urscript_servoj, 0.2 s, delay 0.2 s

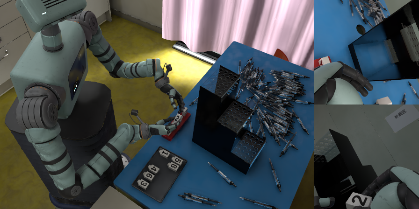R joints 17 25 -48 112 93 55 -35, 481 -42 139, 71 70 -4, 67 -65 36, 9, tips 13 24 104, 12 55 105, 6 37 53. L joints 23 13 -20 120 52 -83 144, 483 9 149, 28 -95 -12, -64 -27 72, 25, tips 13 -21 104, 17 -58 105, 3 -58 105. Torso joints 243. Base. Camera 506 -769 1081, -9 64 -76, 99 13 -1
servoj([0.3038, 0.4311, -0.8333, 1.9589, 1.6285, 0.9542, -0.6182]) # right
rq_move(226) # right
set_thumb([0.013, 0.024, 0.104]) # right
set_index([0.012, 0.055, 0.105]) # right
set_middle([0.006, 0.037, 0.053]) # right
servoj([0.3964, 0.2189, -0.3459, 2.0970, 0.9111, -1.4466, 2.5088]) # left
rq_move(176) # left
set_thumb([0.013, -0.021, 0.104]) # left
set_index([0.017, -0.058, 0.105]) # left
set_middle([0.003, -0.058, 0.105]) # left
set_torso([0.243])
set_base([0.000, 0.000, 0.0000])

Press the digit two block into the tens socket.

rq_move(255) # right
set_thumb([0.015, 0.041, 0.099]) # right
set_index([0.015, 0.038, 0.099]) # right
servoj([0.4638, 0.2037, -0.4233, 2.0318, 0.8436, -1.4277, 2.5919]) # left
rq_move(185) # left
set_thumb([0.013, -0.023, 0.104]) # left
set_index([0.017, -0.057, 0.105]) # left
set_middle([0.003, -0.057, 0.105]) # left
